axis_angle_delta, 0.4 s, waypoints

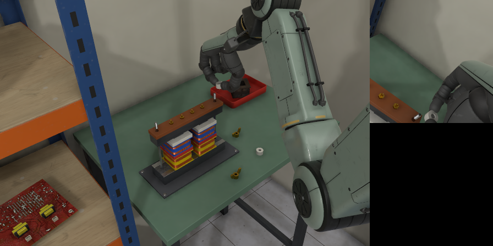R 621 -90 985, 0 -1 -100, 98 20 0, 4, tips 23 39 128, 24 71 130, 8 54 76, -14 51 67. Base. Camera 2 288 1440, 72 -33 -61, -45 -89 -6

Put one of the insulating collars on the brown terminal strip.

position: 0.3 1.3 -0.3; rotation: 0.96 -0.13 0.24 0.3; gripper: 0.0; thumb: 0.0 0.6 -0.2; index: 0.1 -0.6 -0.3; middle: 0.0 0.0 0.0; ring: 0.0 0.0 0.0
base: 0.0 0.0 0.0
